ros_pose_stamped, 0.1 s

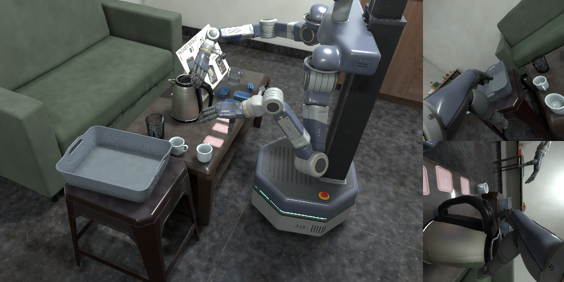R 611 -104 601, 57 31 -76, -41 91 7, 96, tips 15 -26 115, 21 119 116, 4 120 117, -13 120 114, -27 113 96. L 420 349 700, 41 0 -91, -91 0 -41, 96, tips 15 12 123, 21 -106 124, 4 -106 125, -13 -107 122, -28 -104 102. Base. Camera 270 1357 1477, 12 -76 -64, -98 -19 3
right_pose: {position: {x: 0.6111, y: -0.1042, z: 0.6010}, orientation: {x: -0.187, y: 0.920, z: 0.102, w: 0.329}}
right_gripper: {position: 0.0960}
right_thumb: {thumb_x: 0.0147, thumb_y: -0.0255, thumb_z: 0.1154}
right_index: {index_x: 0.0211, index_y: 0.1188, index_z: 0.1162}
right_middle: {middle_x: 0.0040, middle_y: 0.1195, middle_z: 0.1174}
right_ring: {ring_x: -0.0126, ring_y: 0.1198, ring_z: 0.1138}
right_little: {little_x: -0.0274, little_y: 0.1133, little_z: 0.0956}
left_pose: {position: {x: 0.4203, y: 0.3488, z: 0.7000}, orientation: {x: -0.691, y: 0.693, z: -0.146, w: 0.147}}
left_gripper: {position: 0.0960}
left_thumb: {thumb_x: 0.0150, thumb_y: 0.0120, thumb_z: 0.1231}
left_index: {index_x: 0.0211, index_y: -0.1057, index_z: 0.1242}
left_middle: {middle_x: 0.0040, middle_y: -0.1062, middle_z: 0.1253}
left_ring: {ring_x: -0.0125, ring_y: -0.1069, ring_z: 0.1215}
left_little: {little_x: -0.0281, little_y: -0.1044, little_z: 0.1022}
base: {forward: 0.0000, left: 0.0000, turn_left: 0.000}

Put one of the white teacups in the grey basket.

right_pose: {position: {x: 0.5879, y: -0.1158, z: 0.6317}, orientation: {x: -0.187, y: 0.921, z: 0.102, w: 0.327}}
right_gripper: {position: 0.0957}
right_thumb: {thumb_x: 0.0144, thumb_y: -0.0263, thumb_z: 0.1148}
right_index: {index_x: 0.0210, index_y: 0.1191, index_z: 0.1155}
right_middle: {middle_x: 0.0041, middle_y: 0.1190, middle_z: 0.1181}
right_ring: {ring_x: -0.0125, ring_y: 0.1200, ring_z: 0.1137}
right_little: {little_x: -0.0280, little_y: 0.1156, little_z: 0.0930}
left_pose: {position: {x: 0.4201, y: 0.3487, z: 0.7002}, orientation: {x: -0.691, y: 0.693, z: -0.146, w: 0.147}}
base: {forward: -0.0001, left: 0.0000, turn_left: 0.000}
